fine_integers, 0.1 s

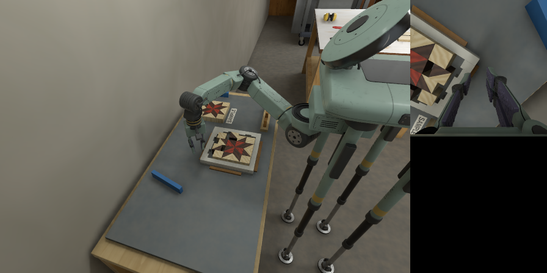R 664 154 948, -1 0 -100, 84 55 -1, 32. Base. Camera 370 783 1647, 27 -68 -68, -95 -31 -7
66376,15363,94793,-14861,-27587,123,3210,0,0,0

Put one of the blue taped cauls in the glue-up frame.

70035,22146,94488,-10950,-29443,12,3211,-4,-3,0
